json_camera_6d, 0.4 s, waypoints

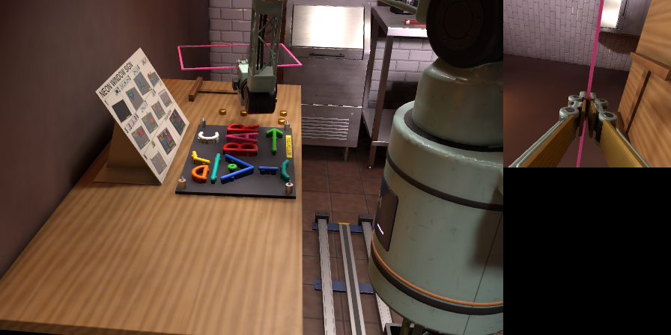R -37 -373 1786, -18 -49 85, -2 87 50, 3. Base. Camera 694, 2 -88 -48
{"arm": {"position": [-0.037, -0.373, 1.786], "rotation": [0.983, -0.072, 0.170, -0.023, 0.867, 0.497], "gripper": 0.003}, "base": [0.000, 0.000, 0.000]}

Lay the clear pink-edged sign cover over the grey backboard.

{"arm": {"position": [0.062, -0.317, 1.687], "rotation": [0.819, -0.273, 0.504, -0.035, 0.854, 0.520], "gripper": 0.000}, "base": [0.000, 0.000, 0.000]}
